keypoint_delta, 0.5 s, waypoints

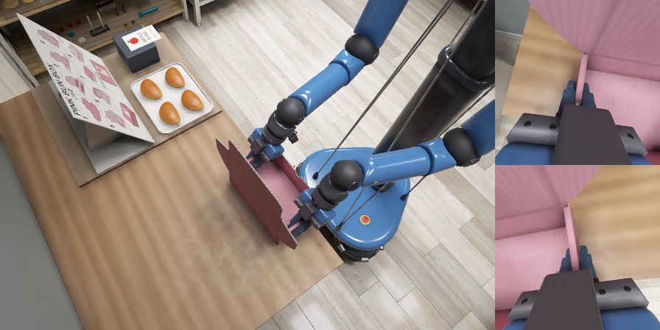R 27 939 469, -47 82 -33, -57 0 82, 13. L 148 927 272, -47 80 -36, -57 4 82, 14. Base. Camera 1866, 2 89 45, 100 -2 0

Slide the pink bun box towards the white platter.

R501508501493497505503497490 L498524500506501494501500501 B500500500
